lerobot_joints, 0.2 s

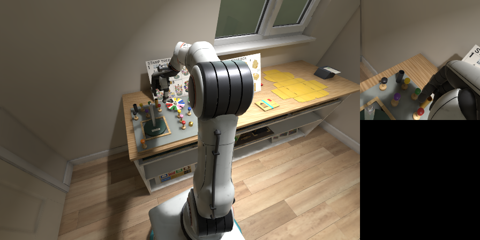R joints 19 14 93 18 62 -63, 658 -63 201, -10 19 -98, 96 27 -5, 44, tips 22 20 177, 21 109 178, 9 62 106, -14 57 94, -30 56 85. Torso joints 400. Camera 13 121 688, 62 -31 -72, -44 -90 0
{"j1.pos": 18.6, "j2.pos": 14.1, "j3.pos": 93.4, "j4.pos": 18.0, "j5.pos": 62.3, "j6.pos": -63.2, "grip.pos": 33, "thumb_x.pos": 21.7, "thumb_y.pos": 19.7, "thumb_z.pos": 176.6, "index_x.pos": 21.4, "index_y.pos": 109.0, "index_z.pos": 178.2, "middle_x.pos": 8.6, "middle_y.pos": 61.7, "middle_z.pos": 105.9, "ring_x.pos": -14.2, "ring_y.pos": 57.3, "ring_z.pos": 93.6, "little_x.pos": -30.5, "little_y.pos": 55.5, "little_z.pos": 84.7, "t1.pos": 400.5}

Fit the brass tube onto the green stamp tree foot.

{"j1.pos": 20.3, "j2.pos": 24.8, "j3.pos": 83.6, "j4.pos": 21.5, "j5.pos": 68.0, "j6.pos": -71.1, "grip.pos": 23, "thumb_x.pos": 21.6, "thumb_y.pos": 29.2, "thumb_z.pos": 176.6, "index_x.pos": 21.4, "index_y.pos": 100.1, "index_z.pos": 178.2, "middle_x.pos": 8.5, "middle_y.pos": 61.6, "middle_z.pos": 106.2, "ring_x.pos": -14.2, "ring_y.pos": 57.4, "ring_z.pos": 93.6, "little_x.pos": -29.8, "little_y.pos": 55.3, "little_z.pos": 85.1, "t1.pos": 400.5}
